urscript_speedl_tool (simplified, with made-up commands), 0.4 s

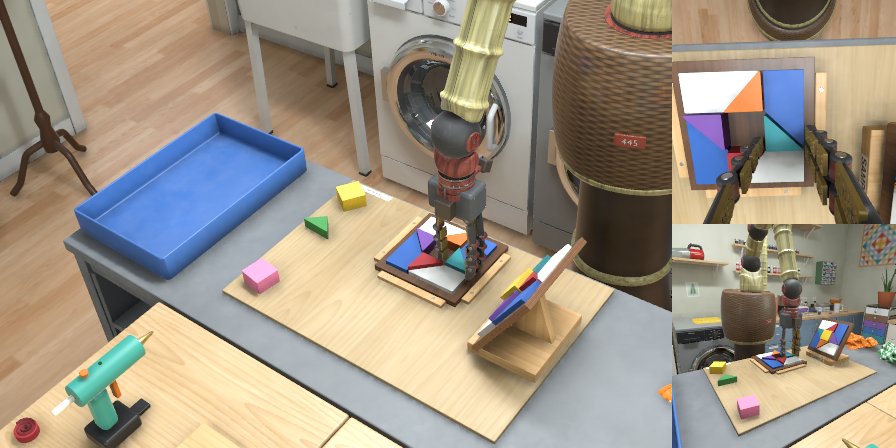R 107 1144 1228, 0 100 0, 78 0 -63, 54. Camera 1194, -7 64 76, 99 10 0

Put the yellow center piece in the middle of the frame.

speedl(in_tool([0.005, -0.024, -0.064, 0.00, 0.00, 0.04]), a=5)
rq_move(134)
